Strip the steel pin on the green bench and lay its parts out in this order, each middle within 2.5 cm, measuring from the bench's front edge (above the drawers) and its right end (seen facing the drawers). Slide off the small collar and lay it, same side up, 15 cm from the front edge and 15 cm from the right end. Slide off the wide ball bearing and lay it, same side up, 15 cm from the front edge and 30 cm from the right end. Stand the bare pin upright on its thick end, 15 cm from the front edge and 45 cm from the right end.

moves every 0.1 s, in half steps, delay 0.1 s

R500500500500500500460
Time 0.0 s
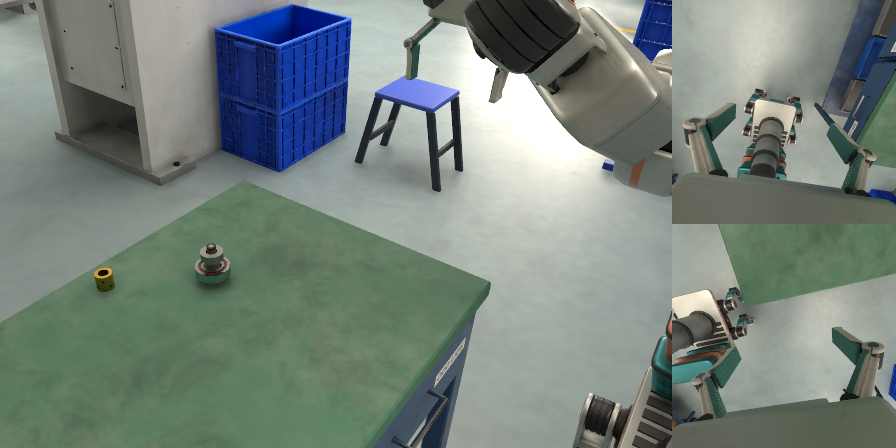C534 R557600505500600500418500557144e554546421 L627604347500600500418500557144e700553307

R495504497500500500460
R484508496500500500460
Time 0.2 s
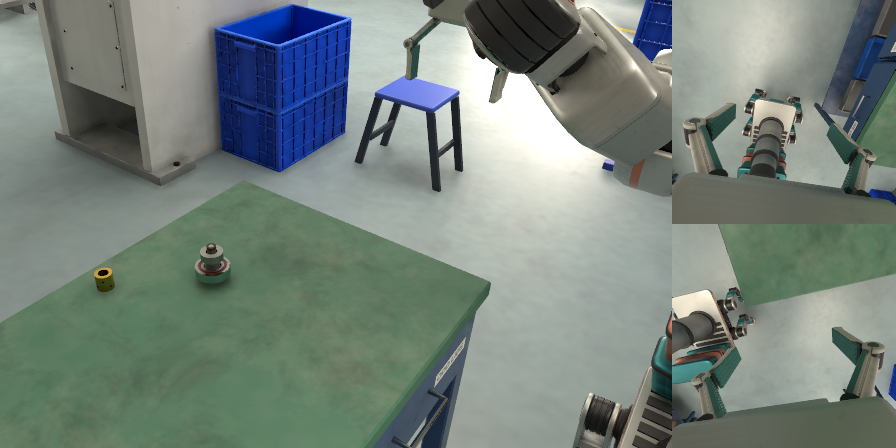C534 R557600504500600500418500557131e554546421 L627604347500600500418500557144e700553307

R464518490500500500460
R441530482500500500460
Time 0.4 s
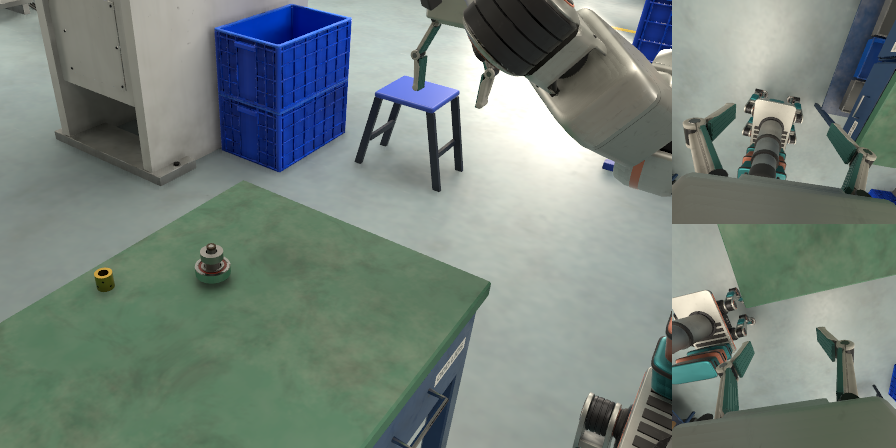C534 R555601504500600500418500557104e553548420 L627604347500600500418500557144e700553307

R418544474
R399554467
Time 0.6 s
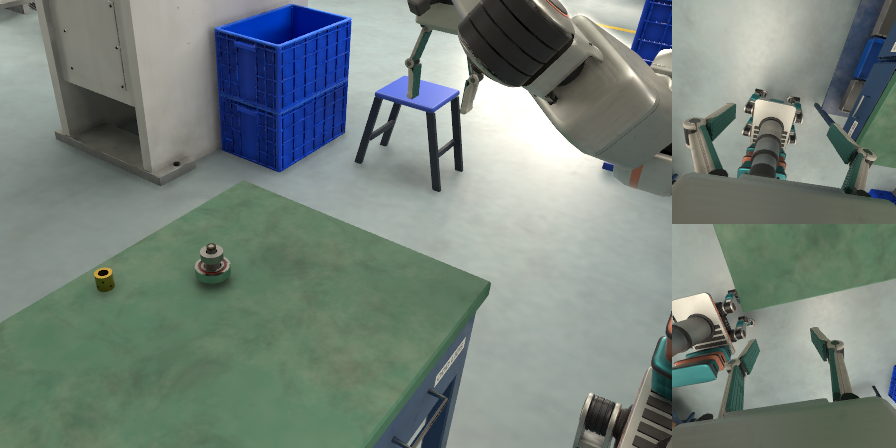C534 R550604502500600500418500557076e553550420 L627604347500600500418500557144e700553307

R386560464
R381564461
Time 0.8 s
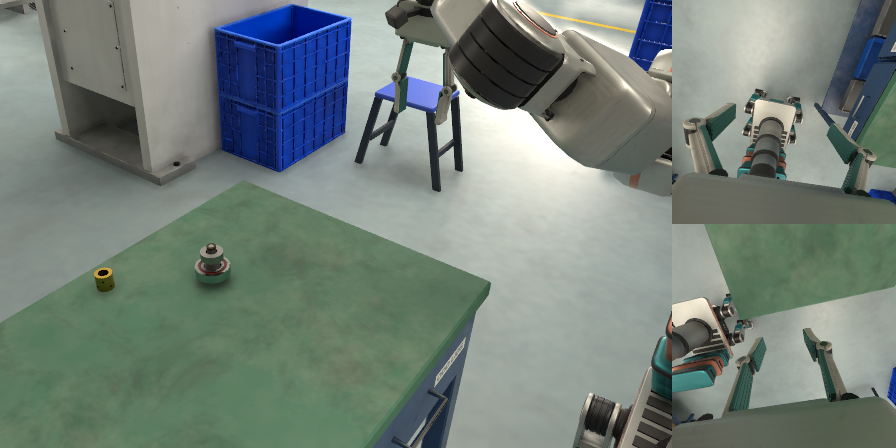C534 R539609499501600500418500557066e550559416 L627604347500600500418500557144e700553307

R379564462
R378564460
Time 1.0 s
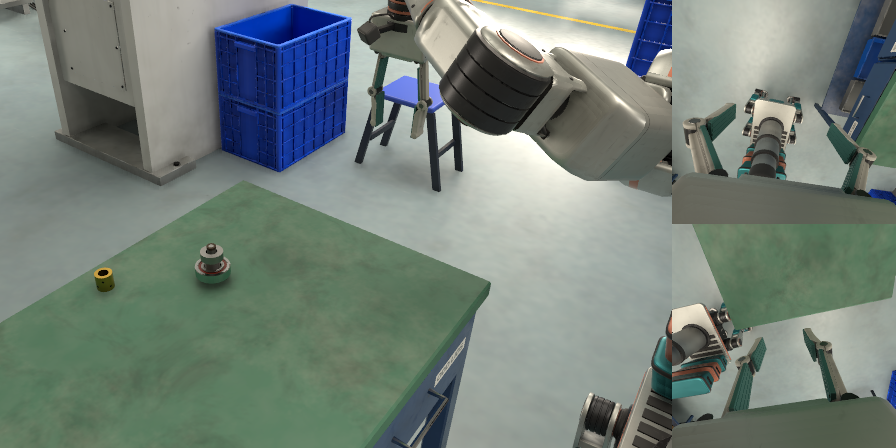C534 R529615495501600500418501557066e548566415 L627604347500600500418500557144e700553307

R378564460
R378564460
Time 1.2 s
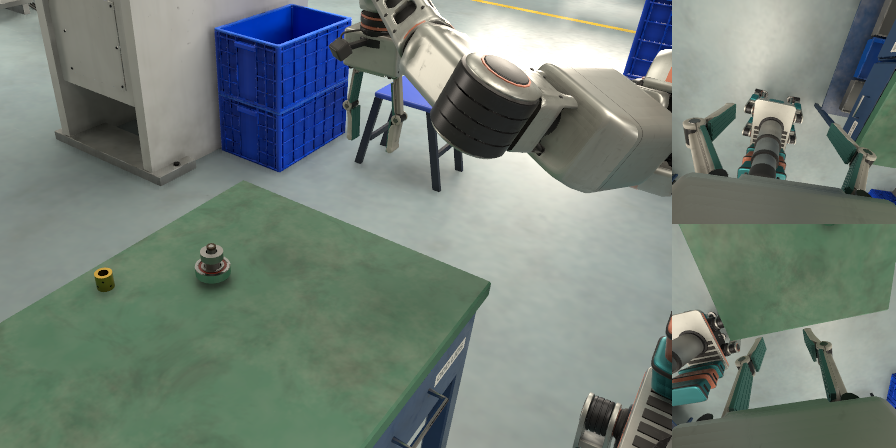C534 R519620492501600500418501557066e546573414 L627604347500600500418500557144e700553307

R379564462
R379564462
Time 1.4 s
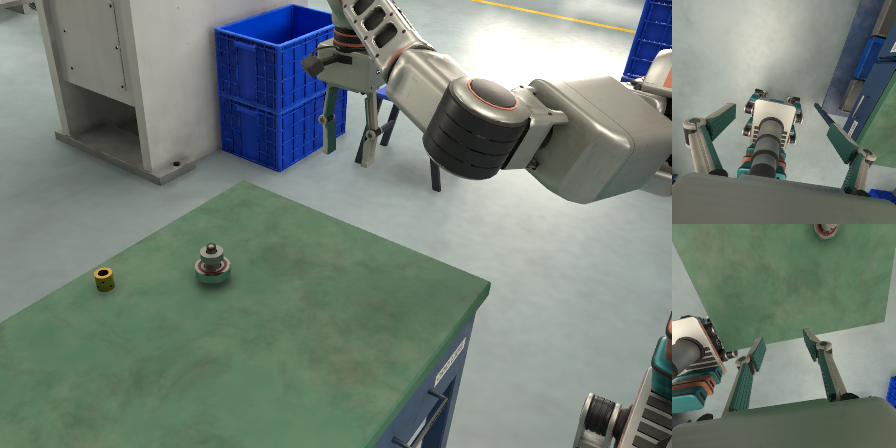C534 R511624489501600500418501557066e545576415 L627604347500600500418500557144e700553307

R379564462
R378564460
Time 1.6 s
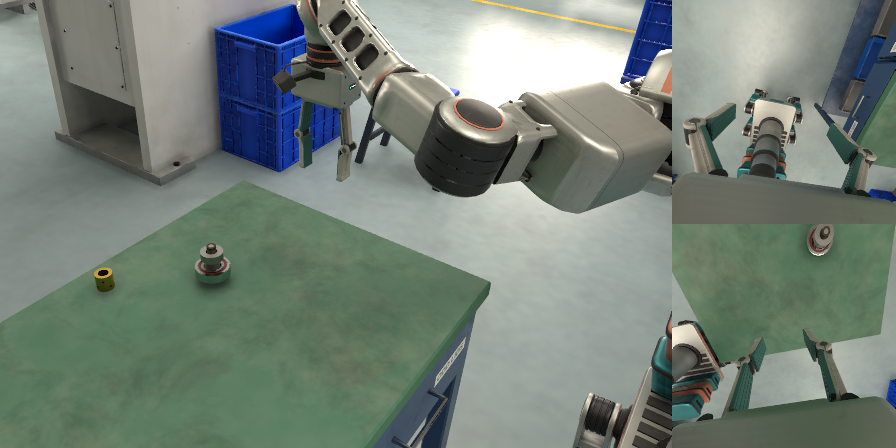C534 R499631485501600500418501557066e543586417 L627604347500600500418500557144e700553307

R378564460
R377564462
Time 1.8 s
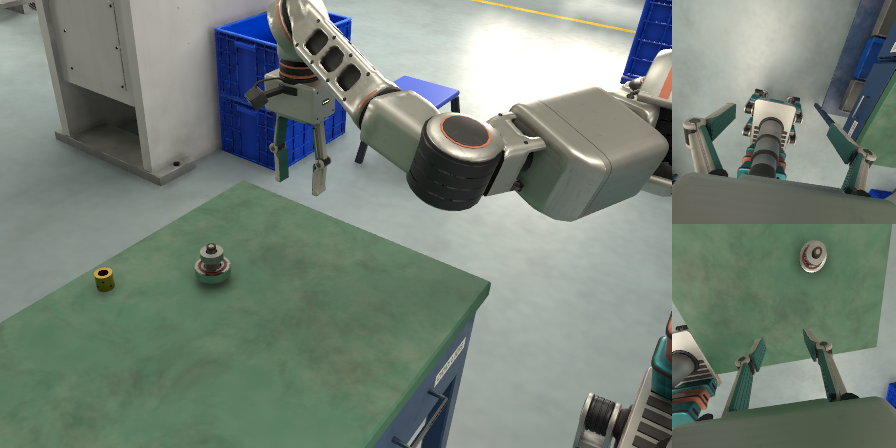C534 R489636482501600500418501557066e541592420 L627604347500600500418500557144e700553307

R377564462
R377562462
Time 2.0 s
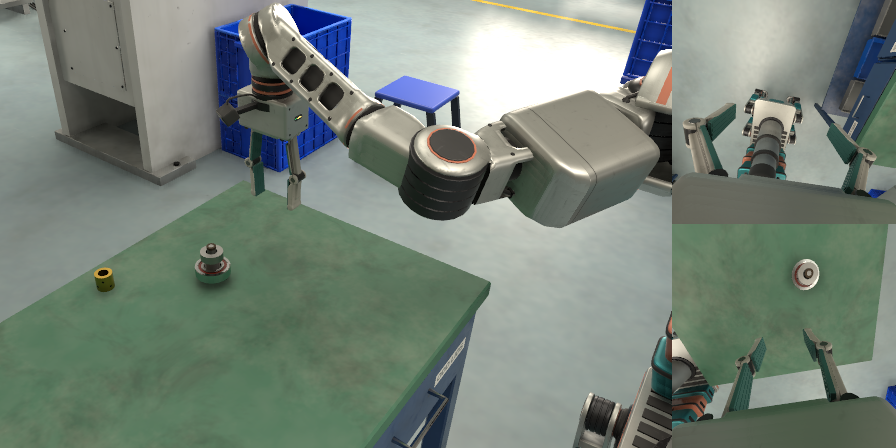C534 R478642479502600500418501557066e539598425 L627604347500600500418500557144e700553307

R386560464
R397554467
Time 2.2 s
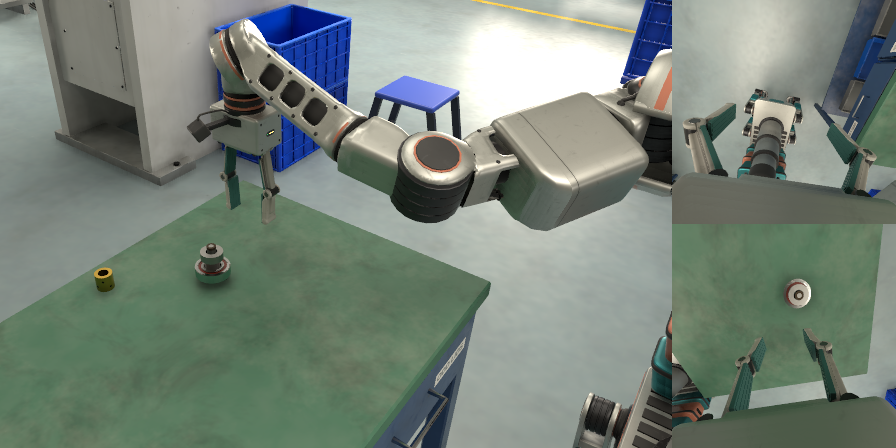C534 R471646476502600501418501557066e538601428 L627604347500600500418500557144e700553307

R418544474
R441530482
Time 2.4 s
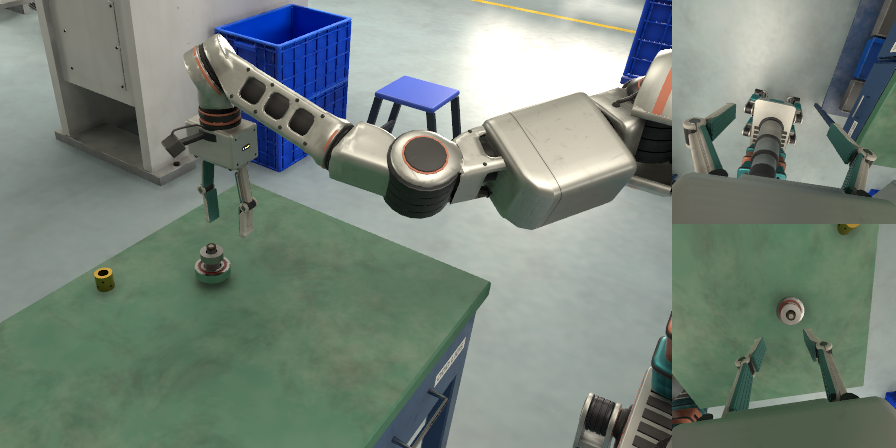C534 R461651473502600501418501557066e535604439 L627604347500600500418500557144e700553307

R466516489
R482506495
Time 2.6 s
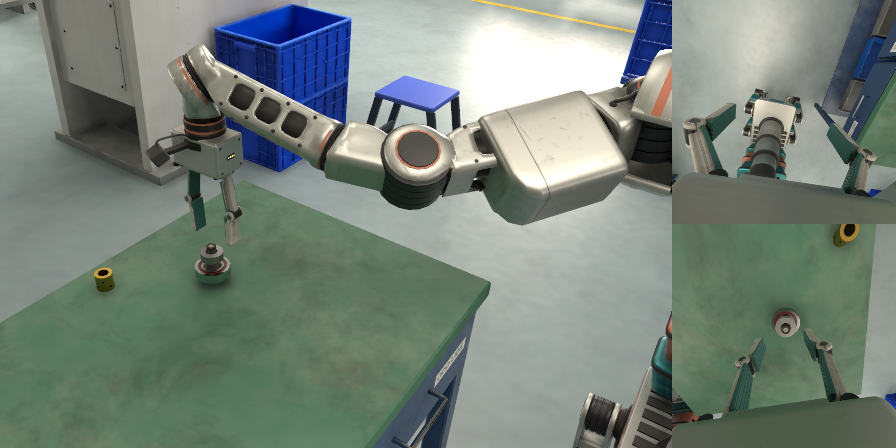C534 R458653472502600500418501557066e534604442 L627604347500600500418500557144e700553307

hold
hold
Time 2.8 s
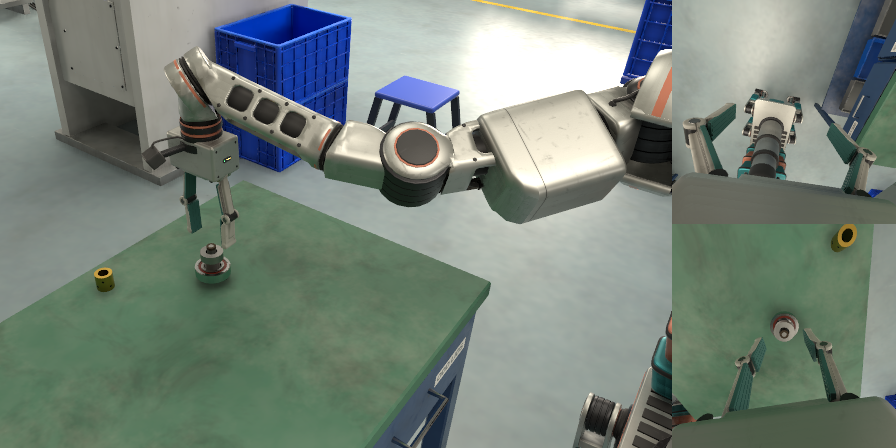C534 R456653471501600500418501557066e534604443 L627604347500600500418500557144e700553307

hold
R500500500
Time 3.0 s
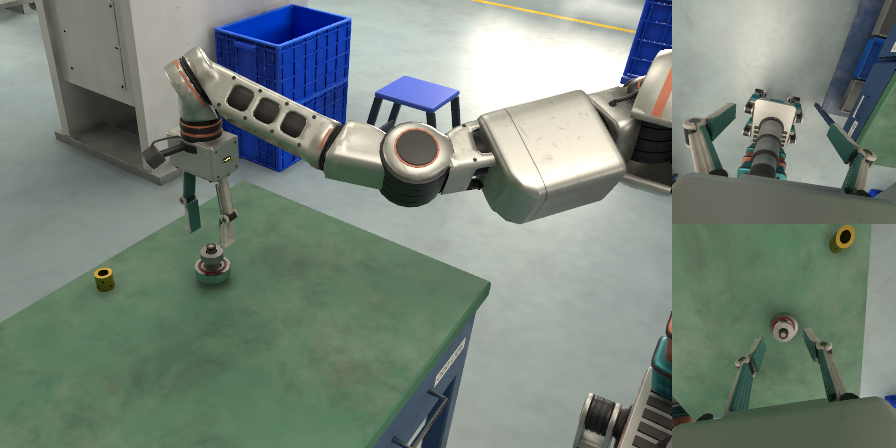C534 R456653471500600500418500557066e534604443 L627604347500600500418500557144e700553307

R500502500
R500512500
R500524500
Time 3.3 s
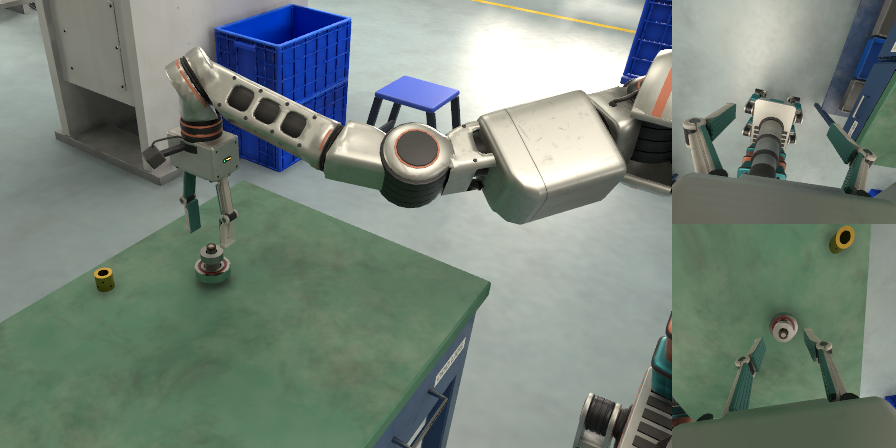C534 R456654471500600500418500557066e534605443 L627604347500600500418500557144e700553307

R499538498
R499544498
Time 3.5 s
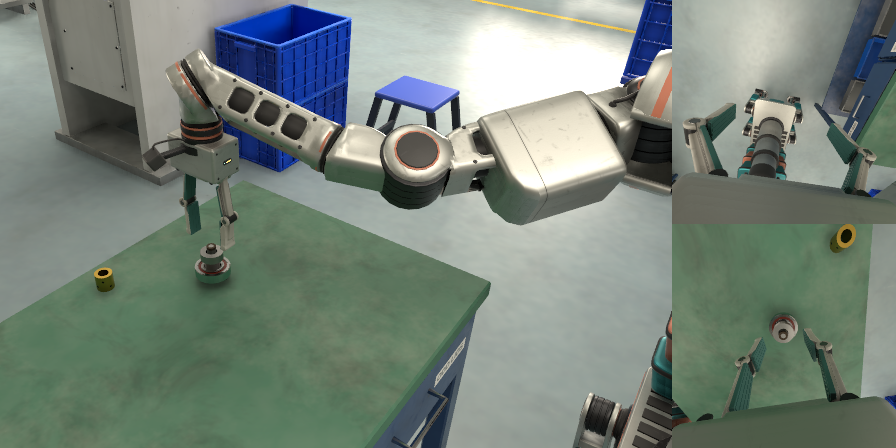C534 R456655471500600500418500557066e534606443 L627604347500600500418500557144e700553307

R499542498
R499534498
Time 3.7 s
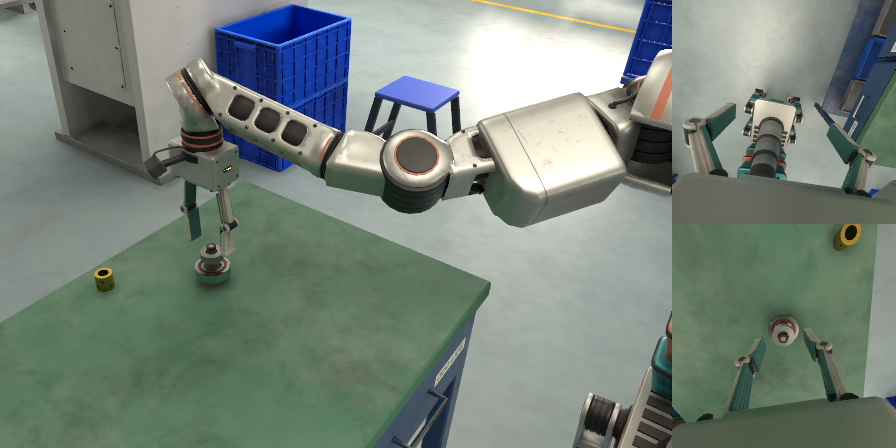C534 R456659471500600500418500557066e534608443 L627604347500600500418500557144e700553307

hold
hold
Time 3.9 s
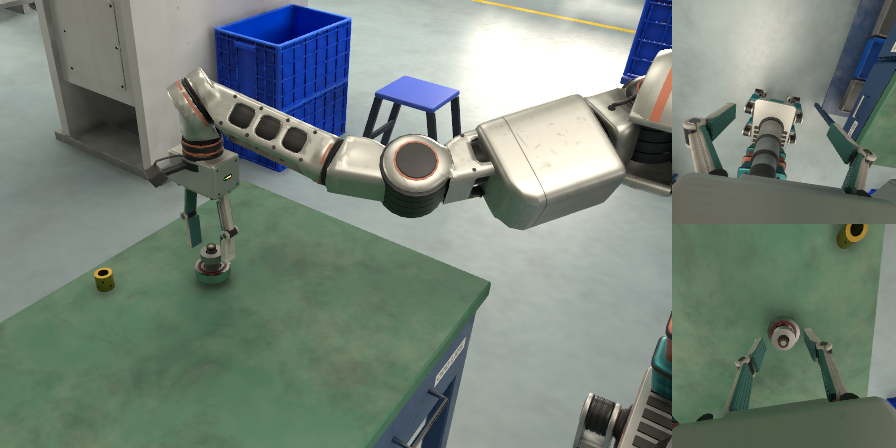C534 R456662471500600500418500557066e535609443 L627604347500600500418500557144e700553307

R500502500
R500500500500500500460
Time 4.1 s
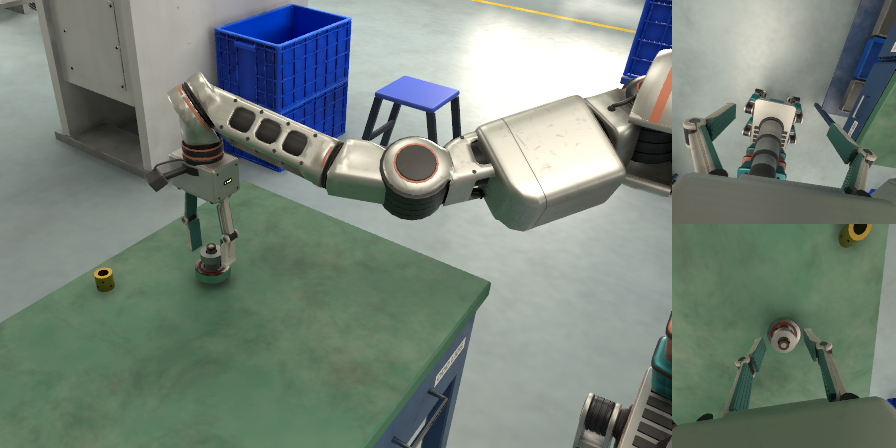C534 R456663471500600500418500557066e535610443 L627604347500600500418500557144e700553307

R500500500500500500460
R500500500500500500460
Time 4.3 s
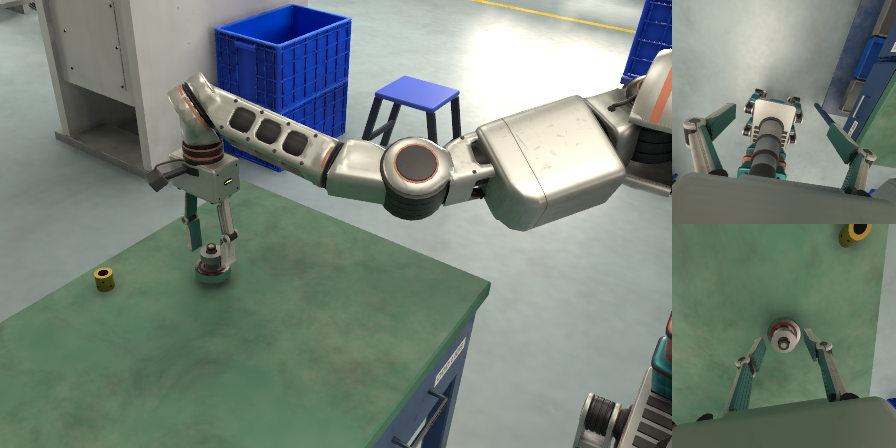C534 R456663471500600500418500557054e535610443 L627604347500600500418500557144e700553307

R500500500500500500460
R500500500500500500461
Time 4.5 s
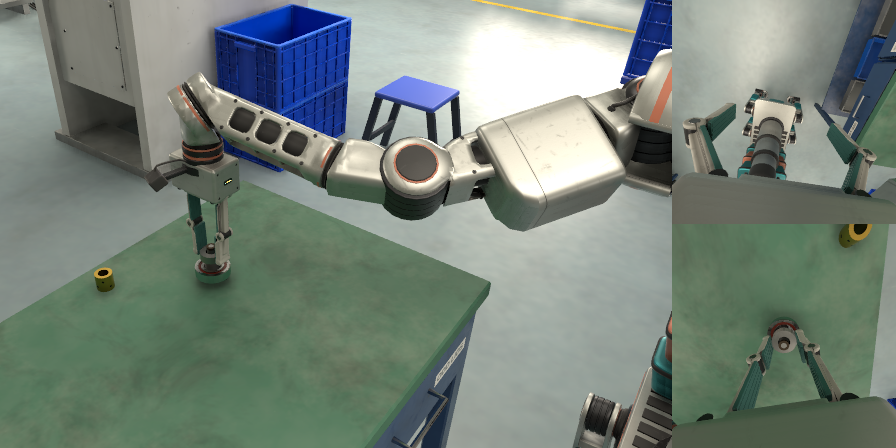C534 R456663471500600500418500557039e535610443 L627604347500600500418500557144e700553307

hold
R500498500
R500490500
R500478500
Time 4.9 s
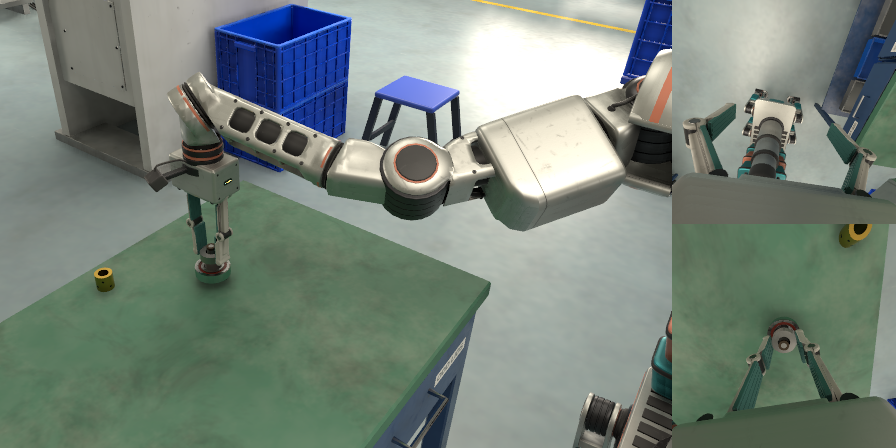C534 R456663471500600500418500557039e535610443 L627604347500600500418500557144e700553307

R500460500
R500450500
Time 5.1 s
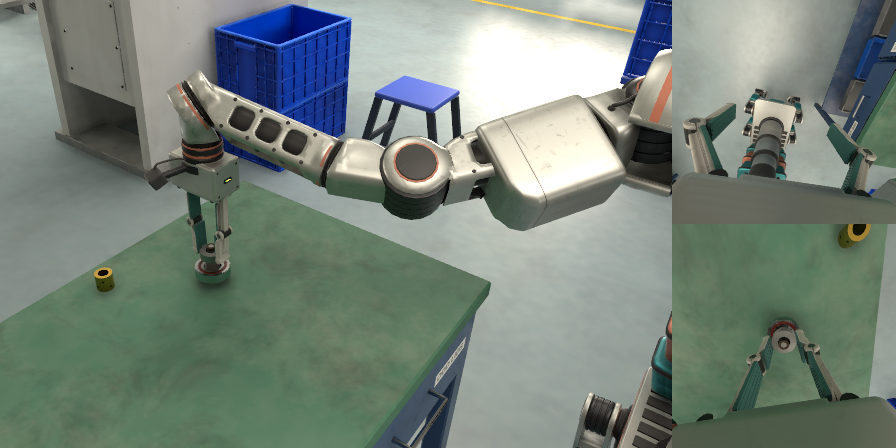C534 R456662471500600500418500557039e535609443 L627604347500600500418500557144e700553307

R500452500
R501462502
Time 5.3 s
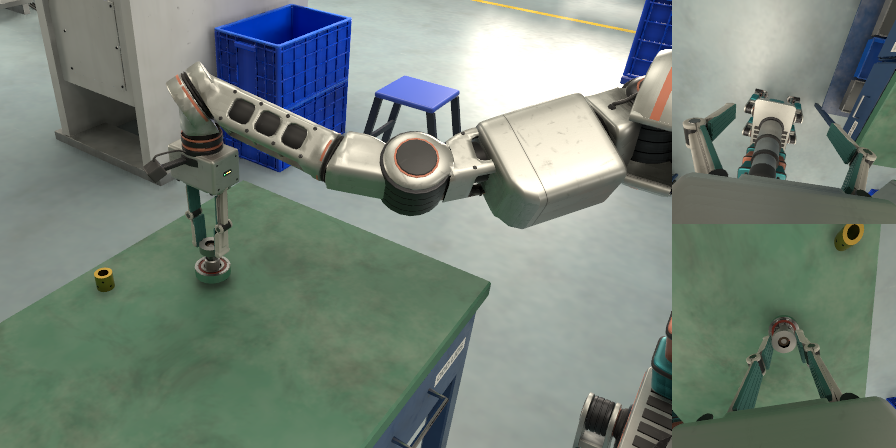C534 R456657471500600500418500557039e534606443 L627604347500600500418500557144e700553307

R501478502
hold
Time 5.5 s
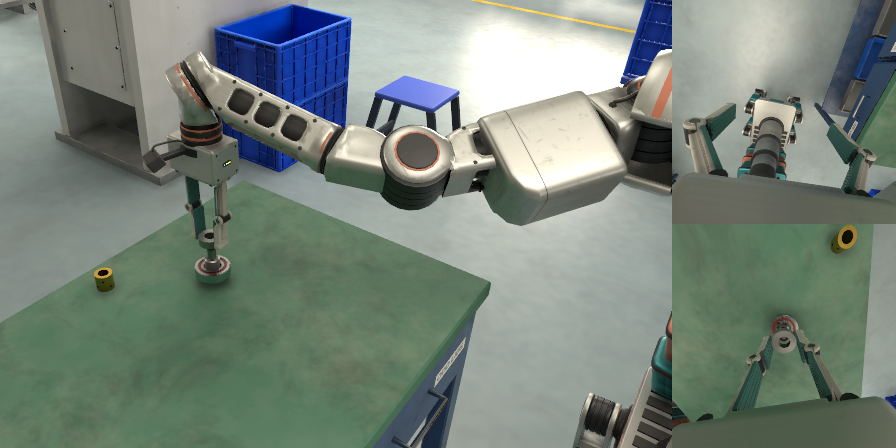C534 R456654471500600500418500557039e534605443 L627604347500600500418500557144e700553307

hold
hold
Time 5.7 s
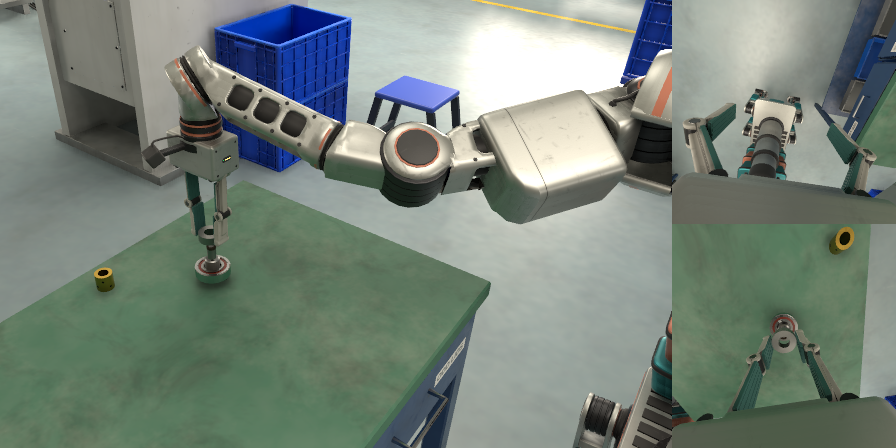C534 R456653471500600500418500557039e534604443 L627604347500600500418500557144e700553307

R512500499
R526500497
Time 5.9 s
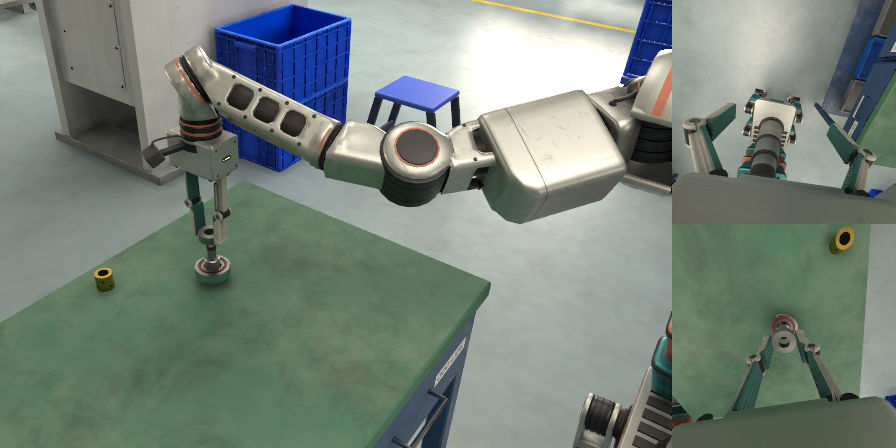C534 R456653471500600500418500557039e534604442 L627604347500600500418500557144e700553307

R554500493
R578500490
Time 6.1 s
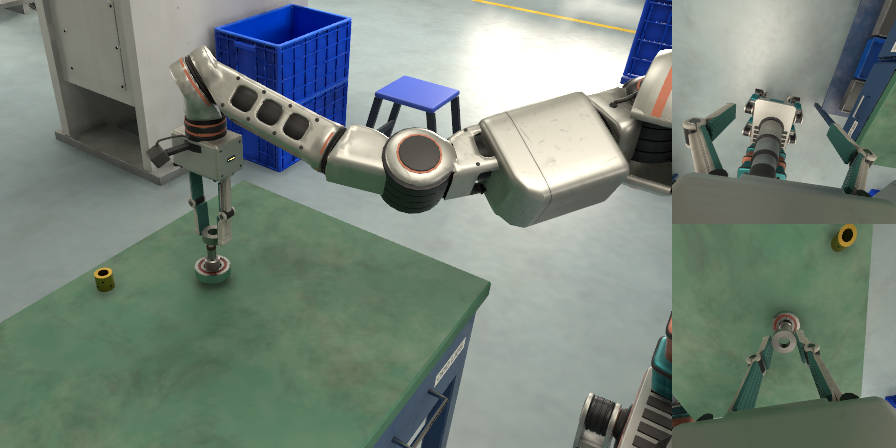C534 R459653471499600500418500557039e535605441 L627604347500600500418500557144e700553307

R605504489
R622512490
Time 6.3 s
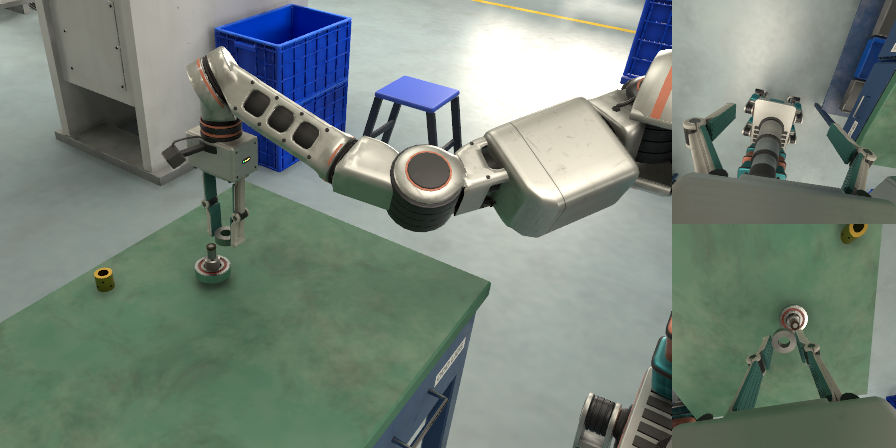C534 R468653470498600499418499557039e539609429 L627604347500600500418500557144e700553307

R632520489
R634524489
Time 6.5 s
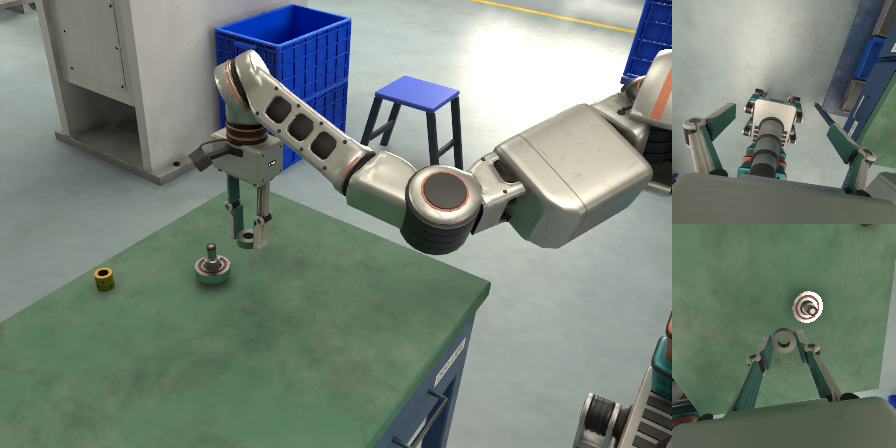C534 R478654469498600499418498557039e544612420 L627604347500600500418500557144e699553307

R634528489
R633528487501500496500
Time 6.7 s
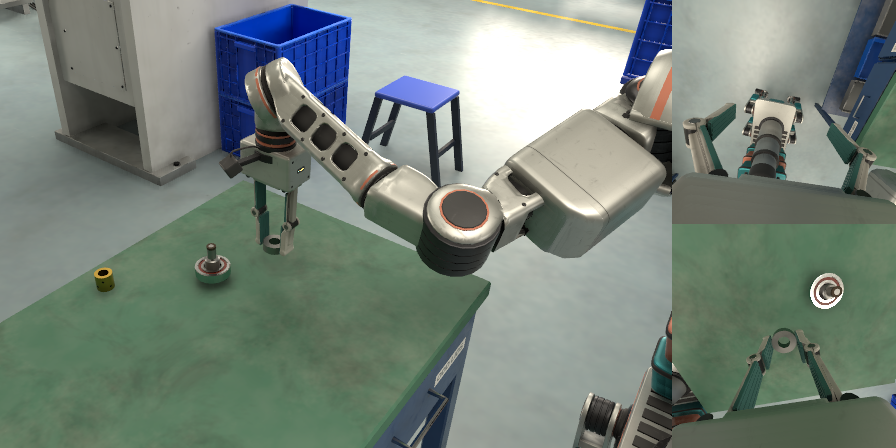C534 R487656469498600500418499557039e546612415 L627604347500600500418500557144e699553307

R632530487
R632528487
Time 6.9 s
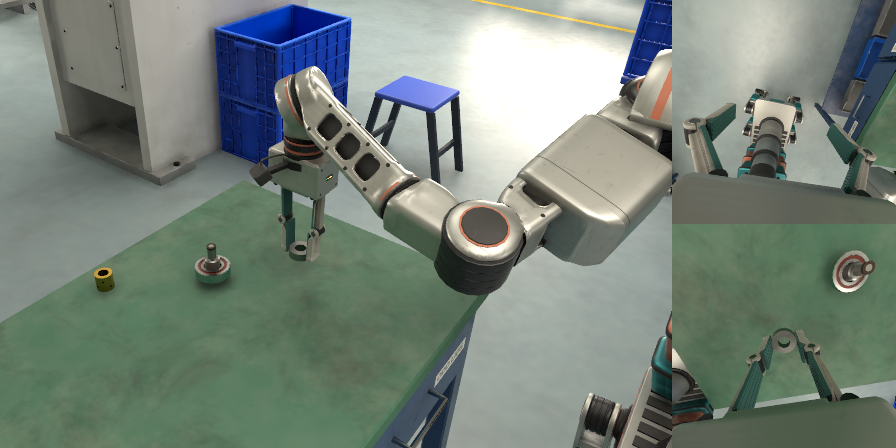C534 R500659468498600500418498557039e554615405 L627604347500600500418500557144e699553307

R632530489
R628532488
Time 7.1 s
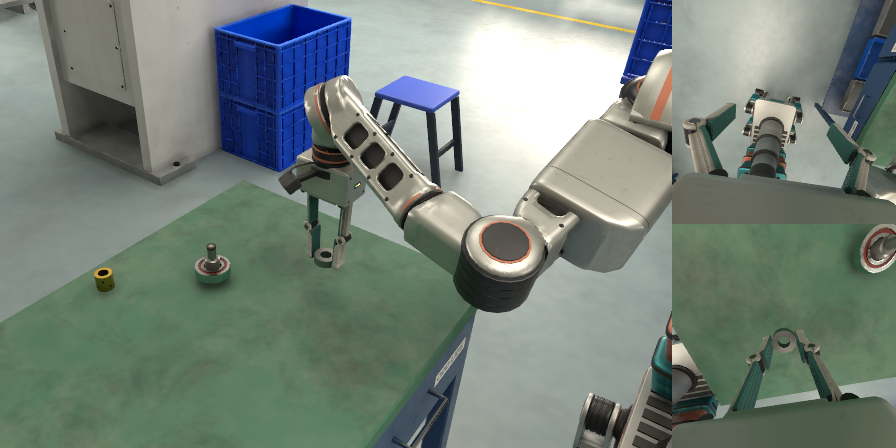C534 R509661467498600500418499557039e557615402 L627604347500600500418500557144e699553307

R618540491
R602546492
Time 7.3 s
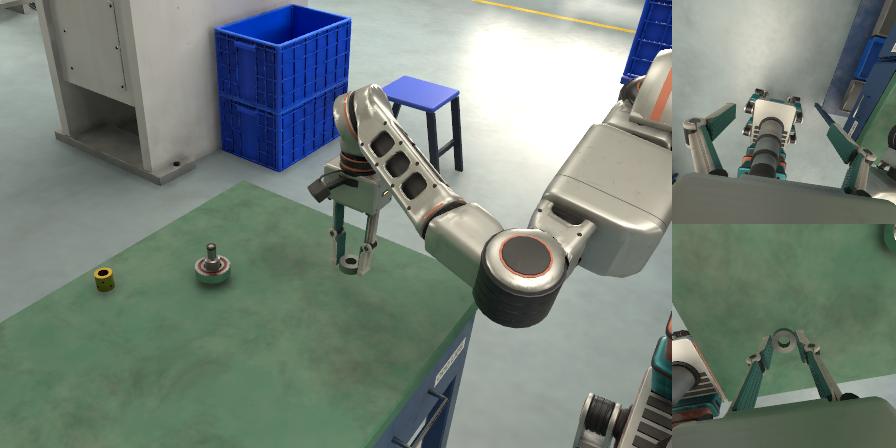C534 R522664466498600500418499557039e565618395 L627604347500600500418500557144e699553307

R571550494e543526475
R541546497e527512484
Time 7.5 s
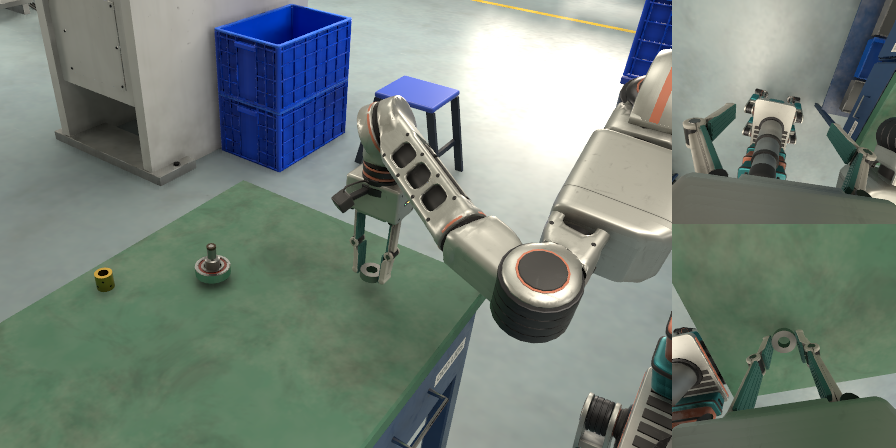C534 R529669465499600500418499557039e569621393 L627604347500600500418500557144e700553307

R516536499e512500490
R506528500500500500527e507498494
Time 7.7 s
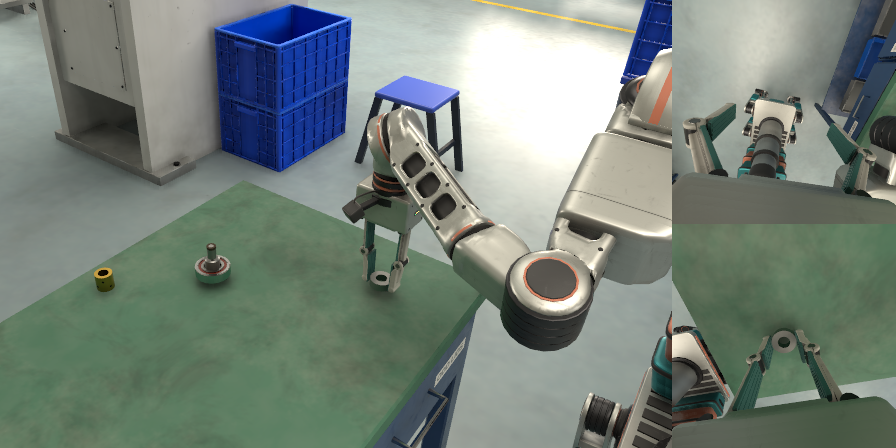C534 R531672465500600500418500557039e570621392 L627604347500600500418500557144e700553307

R502516499e503498497
hold
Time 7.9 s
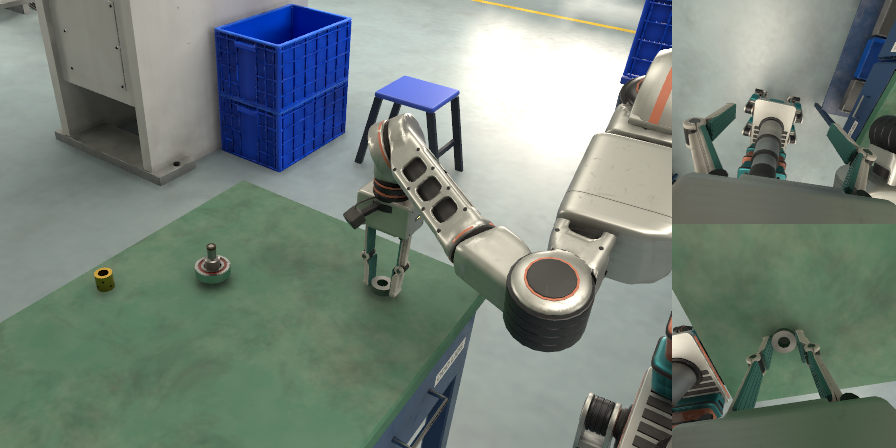C534 R531674465500600500418500557043e571621392 L627604347500600500418500557144e700553307

R500502500
hold
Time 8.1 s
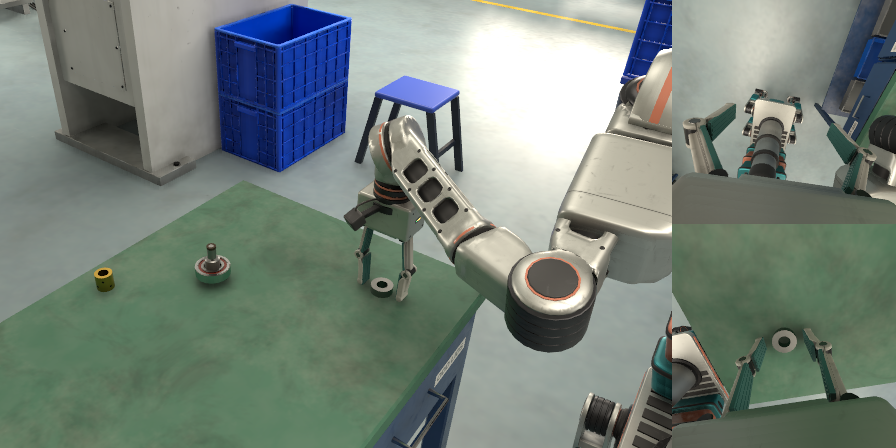C534 R531674465499600500418500557066e571621392 L627604347500600500418500557144e700553307

hold
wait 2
R500490500500500500522
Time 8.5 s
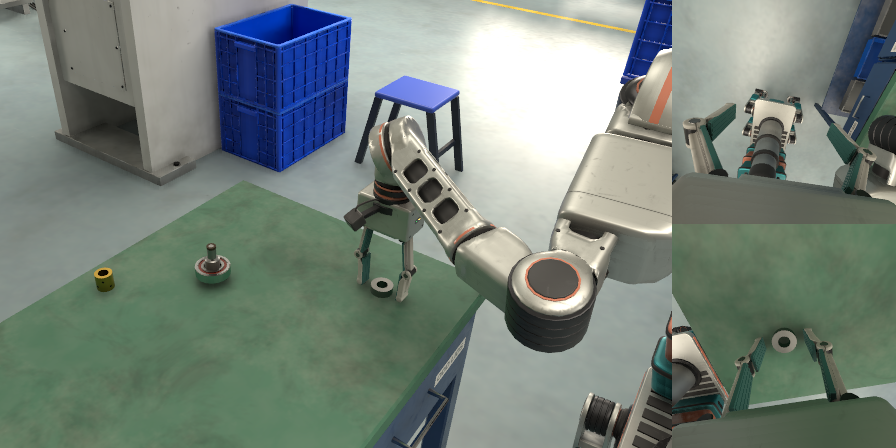C534 R531674465499600500418500557066e571621392 L627604347500600500418500557144e700553307

R500476500
R496452501
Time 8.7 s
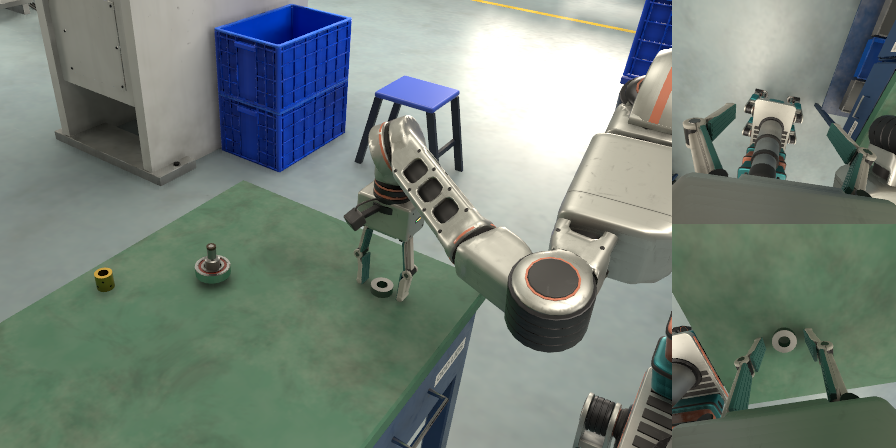C534 R531674465499600500418500557076e571621392 L627604347500600500418500557144e700553307

R490430501
R468412503
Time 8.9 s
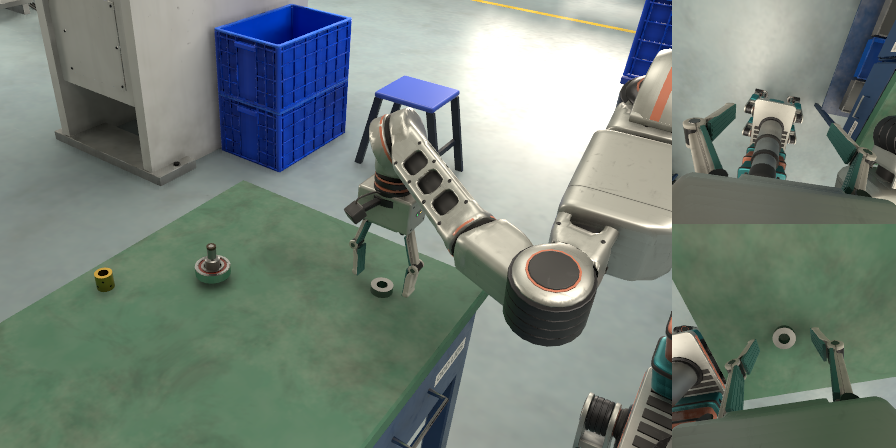C534 R531668465499600500418499557088e569615391 L627604347500600500418500557144e700553307

R441408504
R409424508
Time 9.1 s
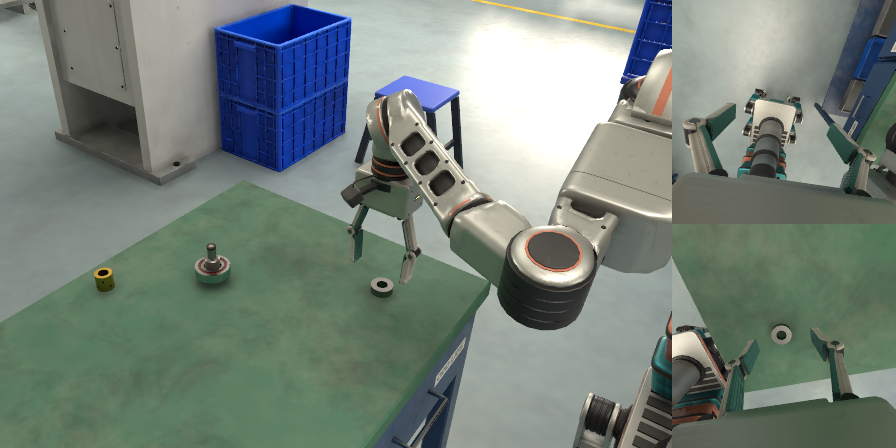C534 R527660466499600500418499557088e565608392 L627604347500600500418500557144e700553307

R386448510
R372472512
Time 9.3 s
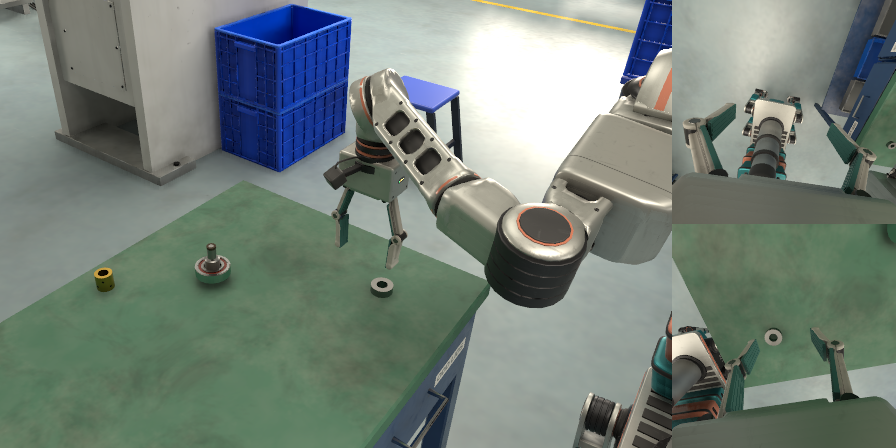C534 R518655466500600500418500557088e561604395 L627604347500600500418500557144e700553307

R367488513500500500500
R364496512
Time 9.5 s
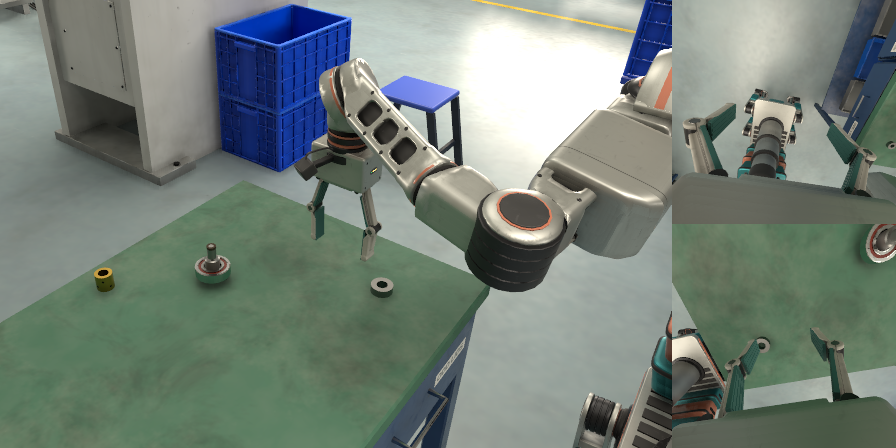C534 R507653467501600500418500557088e555603400 L627604347500600500418500557144e700553307

R364500512
R365502509501500502500
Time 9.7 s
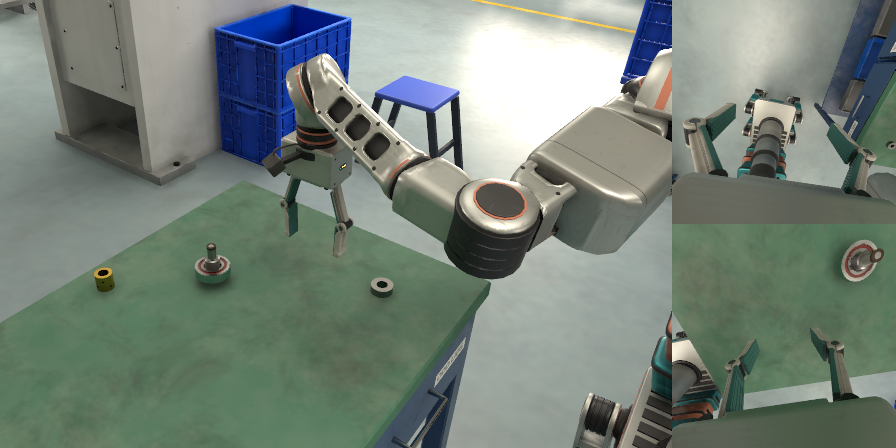C534 R495653468501600500418501557088e550604407 L627604347500600500418500557144e700553307

R366502511
R364502512
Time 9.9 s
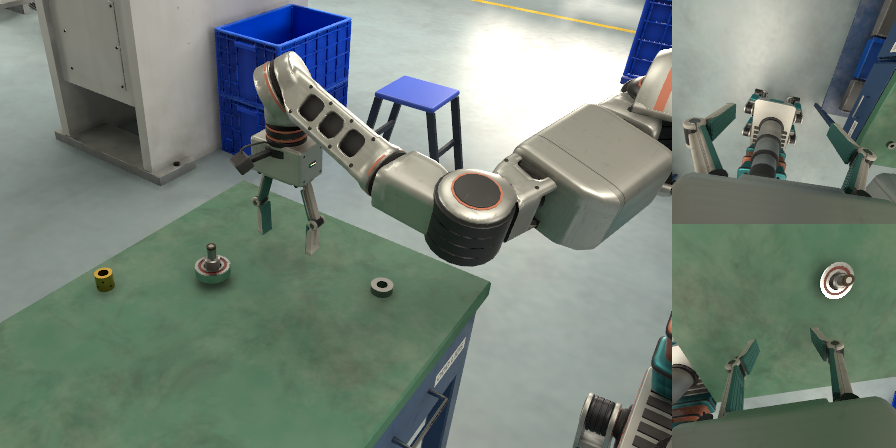C534 R487653469502600500418501557088e548604410 L627604347500600500418500557144e700553307

R366502511
R378502510
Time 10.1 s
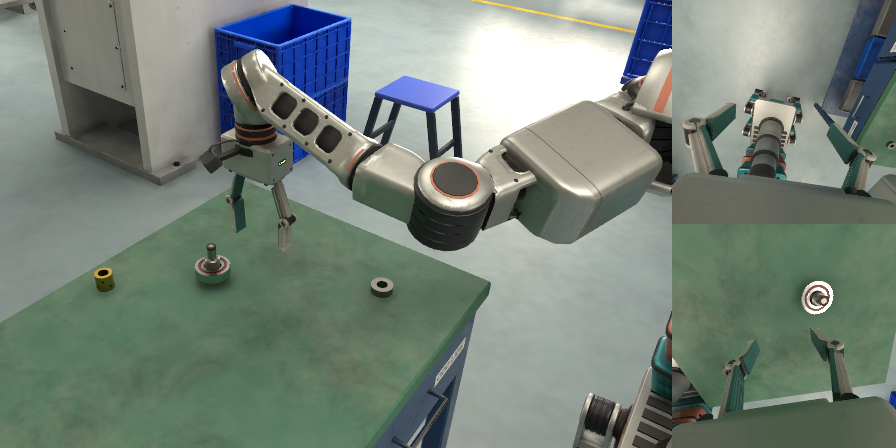C534 R472653470502600501418501557088e540605424 L627604347500600500418500557144e700553307

R396502509
R423502506
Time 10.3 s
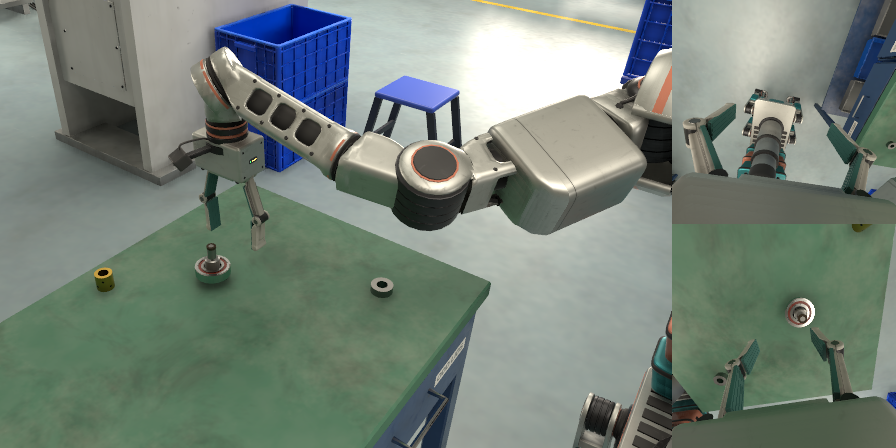C534 R465653470502600501418501557088e538604429 L627604347500600500418500557144e700553307

R447502503
hold
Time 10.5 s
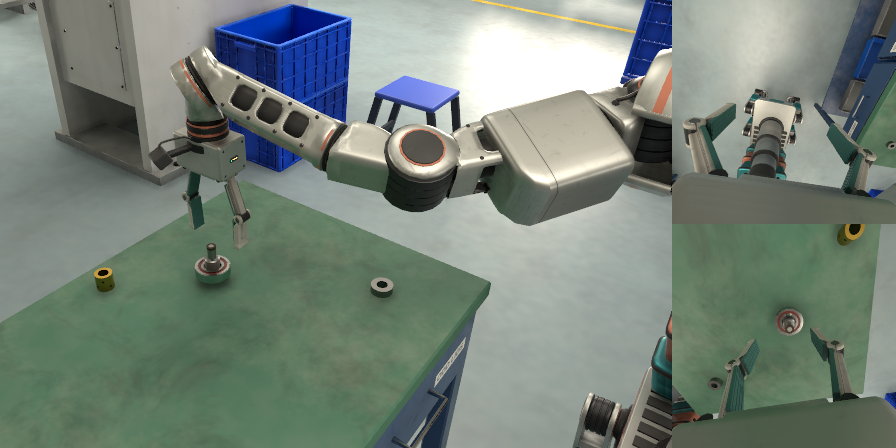C534 R458653471502600501418501557088e534602440 L627604347500600500418500557144e700553307

R487500499
hold
